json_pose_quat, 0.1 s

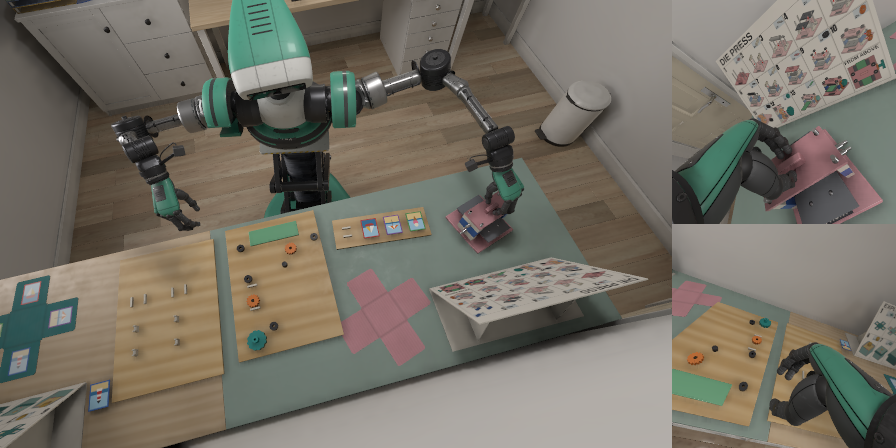R 469 -249 205, -1 30 -95, 100 4 0, 36, tips 15 21 125, 24 72 125, 6 73 125, -10 40 66, -21 39 59. L 442 654 130, 3 1 -100, -87 -48 -3, 24, tips 15 -27 124, 24 -67 125, 7 -66 125, -10 -40 66, -21 -39 60. Base. Camera 909 179 1021, -43 -2 -90, 3 100 -4
{"right": {"position": [0.469, -0.249, 0.205], "rotation": [0.108, -0.686, -0.712, -0.106], "gripper": 0.036, "thumb": [0.015, 0.021, 0.125], "index": [0.024, 0.072, 0.125], "middle": [0.006, 0.073, 0.125], "ring": [-0.010, 0.040, 0.066], "little": [-0.021, 0.039, 0.059]}, "left": {"position": [0.442, 0.654, 0.130], "rotation": [0.013, -0.861, 0.508, -0.011], "gripper": 0.024, "thumb": [0.015, -0.027, 0.124], "index": [0.024, -0.067, 0.125], "middle": [0.007, -0.066, 0.125], "ring": [-0.010, -0.040, 0.066], "little": [-0.021, -0.039, 0.060]}, "base": [0.000, 0.000, 0.000]}

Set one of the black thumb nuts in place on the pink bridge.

{"right": {"position": [0.472, -0.239, 0.189], "rotation": [0.096, -0.645, -0.752, -0.092], "gripper": 0.038, "thumb": [0.015, 0.020, 0.125], "index": [0.024, 0.073, 0.125], "middle": [0.006, 0.074, 0.125]}, "left": {"position": [0.442, 0.641, 0.148], "rotation": [0.008, -0.850, 0.527, -0.011], "gripper": 0.038, "thumb": [0.015, -0.020, 0.124], "index": [0.024, -0.073, 0.125], "middle": [0.006, -0.074, 0.125]}}
